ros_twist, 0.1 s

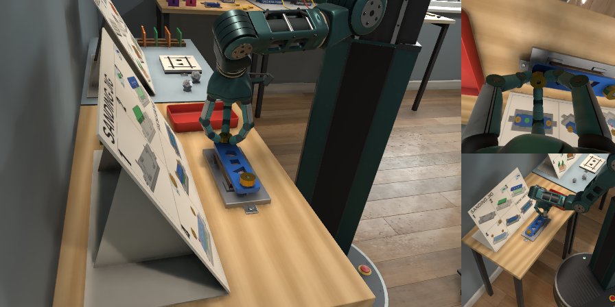R 253 -306 56, 1 0 -100, 98 19 0, 23, tips 0 -20 151, 18 10 151, -17 10 150. Base. Camera 949 -176 432, -85 -14 -51, -21 97 9

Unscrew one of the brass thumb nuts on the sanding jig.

twist: {linear: {x: 0.000, y: 0.000, z: 0.000}, angular: {x: 0.03, y: -0.03, z: 0.69}}
gripper: {position: 0.008}
thumb: {thumb_x: 0.000, thumb_y: 0.110, thumb_z: -0.071}
index: {index_x: -0.159, index_y: -0.090, index_z: -0.106}
middle: {middle_x: 0.139, middle_y: -0.078, middle_z: -0.104}
cmd_vel: {linear: {x: 0.000, y: 0.000}, angular: {z: 0.00}}
